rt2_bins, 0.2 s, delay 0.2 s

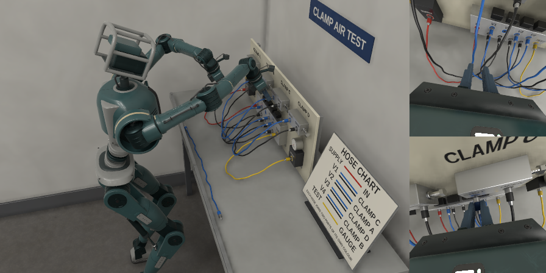R 669 -6 265, 51 0 -86, 0 -100 0, 13. L 519 178 247, 50 0 -87, -1 -100 -1, 21. Base. Camera 36 -1576 1228, 16 80 -58, 97 -23 -4

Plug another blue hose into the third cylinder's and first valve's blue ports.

0 131 127 128 128 128 128 255 128 128 128 128 128 128 206 128 128 128
